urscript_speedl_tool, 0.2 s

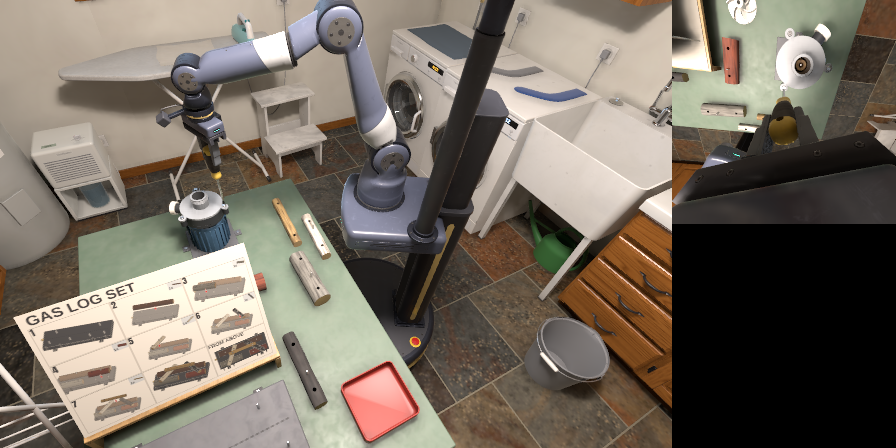R -303 592 769, 0 100 -1, -76 1 65, 31. Base. Camera 1724, 3 74 68, 100 -5 0

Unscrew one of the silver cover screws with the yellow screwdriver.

speedl(in_tool([-0.001, 0.002, 0.027, -0.03, 0.02, -1.01]), a=5)
rq_move(205)
set_base([0.000, 0.000, 0.00])
